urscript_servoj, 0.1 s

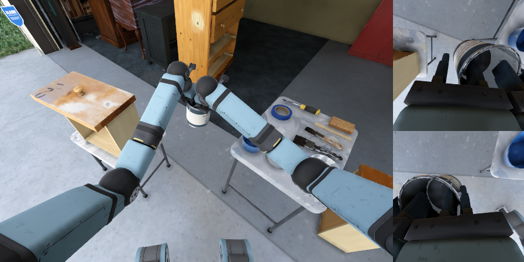R joints 42 10 -46 88 12 -99 -105, 675 -96 853, 43 -17 -89, -53 -84 -10, 10. L joints 42 -12 -21 69 9 -90 171, 729 -13 857, 29 -21 -93, -58 -82 0, 38. Torso joints 271. Camera 145 -5 1337, 64 -4 -76, -7 -100 0
servoj([0.7313, 0.1761, -0.8042, 1.5308, 0.2056, -1.7229, -1.8252]) # right
rq_move(227) # right
servoj([0.7246, -0.2153, -0.3738, 1.1967, 0.1549, -1.5765, 2.9931]) # left
rq_move(152) # left
set_torso([0.271])

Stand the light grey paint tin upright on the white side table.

servoj([0.7297, 0.1773, -0.8016, 1.5377, 0.2059, -1.7206, -1.8228]) # right
rq_move(255) # right
servoj([0.7369, -0.2149, -0.3624, 1.2359, 0.1564, -1.6272, 2.9914]) # left
